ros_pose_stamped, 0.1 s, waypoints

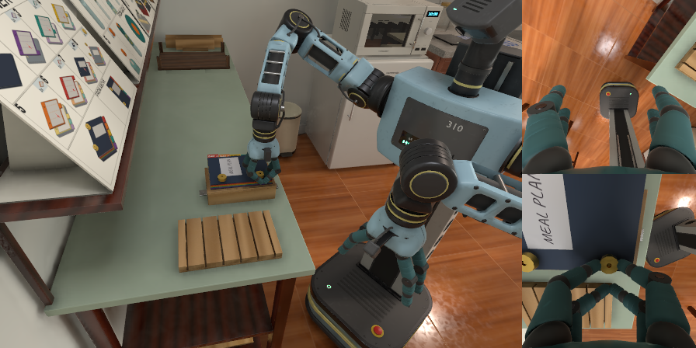R 424 -292 887, 0 0 -100, -89 45 1, 19, tips 19 -17 131, 19 18 131, -19 7 127, -19 -6 127. L 500 114 982, 0 0 -100, 0 -100 0, 112, tips 19 66 131, 19 -66 131, -19 -66 131, -19 66 131. Base. Camera 900 213 1449, -53 -57 -62, -76 65 6
right_pose: {position: {x: 0.4244, y: -0.2921, z: 0.8866}, orientation: {x: 0.523, y: -0.852, z: -0.002, w: 0.001}}
right_gripper: {position: 0.0185}
right_thumb: {thumb_x: 0.0187, thumb_y: -0.0171, thumb_z: 0.1306}
right_index: {index_x: 0.0186, index_y: 0.0177, index_z: 0.1313}
right_middle: {middle_x: -0.0186, middle_y: 0.0065, middle_z: 0.1272}
right_ring: {ring_x: -0.0186, ring_y: -0.0057, ring_z: 0.1268}
left_pose: {position: {x: 0.5005, y: 0.1144, z: 0.9816}, orientation: {x: -1.000, y: 0.000, z: 0.001, w: 0.001}}
left_gripper: {position: 0.1117}
left_thumb: {thumb_x: 0.0186, thumb_y: 0.0661, thumb_z: 0.1310}
left_index: {index_x: 0.0186, index_y: -0.0661, index_z: 0.1310}
left_middle: {middle_x: -0.0186, middle_y: -0.0661, middle_z: 0.1310}
left_ring: {ring_x: -0.0186, ring_y: 0.0662, ring_z: 0.1310}
base: {forward: 0.0000, left: 0.0000, turn_left: 0.000}

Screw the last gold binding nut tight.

right_pose: {position: {x: 0.4327, y: -0.3000, z: 0.8859}, orientation: {x: 0.238, y: -0.971, z: -0.003, w: 0.000}}
right_gripper: {position: 0.0044}
right_thumb: {thumb_x: 0.0189, thumb_y: -0.0055, thumb_z: 0.1265}
right_index: {index_x: 0.0186, index_y: -0.0013, index_z: 0.1238}
right_middle: {middle_x: -0.0186, middle_y: 0.0005, middle_z: 0.1245}
right_ring: {ring_x: -0.0186, ring_y: 0.0000, ring_z: 0.1239}
left_pose: {position: {x: 0.5001, y: 0.1137, z: 0.9820}, orientation: {x: -1.000, y: 0.000, z: 0.001, w: 0.001}}
base: {forward: -0.0007, left: -0.0001, turn_left: 0.000}
